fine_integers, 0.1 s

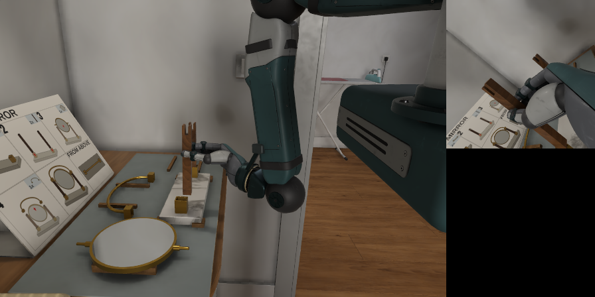R 343 448 186, -2 99 10, 100 2 4, 9, tips 15 34 124, 21 58 125, 4 58 126. Base. Camera -294 343 417, 94 4 -33, 5 -100 2
34331,44825,18630,-11002,-11723,-12702,891,1540,3422,12427,2097,5819,12532,414,5806,12559,0,0,0

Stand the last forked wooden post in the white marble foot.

33875,46239,18402,-10949,-11821,-12520,0,1725,4989,11864,2096,4875,12225,414,5006,12159,3,0,-6
